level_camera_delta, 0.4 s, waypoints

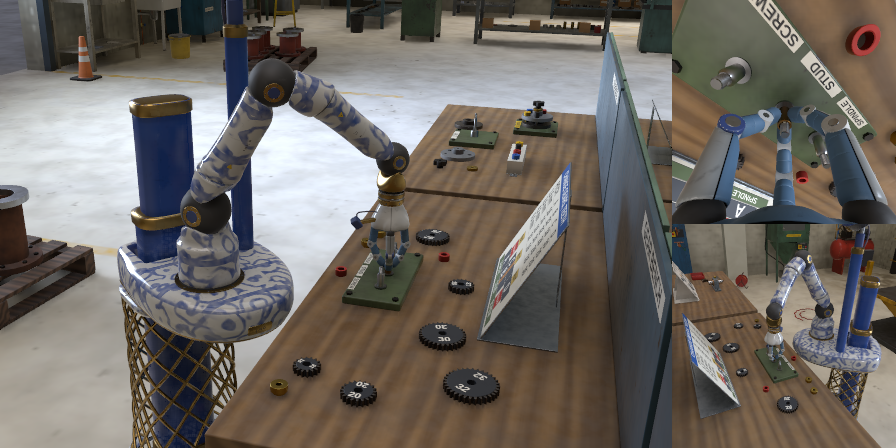R 130 739 1617, 0 100 -1, 3 1 100, 10, tips 0 -12 146, 12 7 146, -11 7 146. Base. Camera 1648, 0 37 93, 100 -1 0

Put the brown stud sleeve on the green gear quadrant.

R500501500500500500505t500497500i502502500m497501500 B500500500
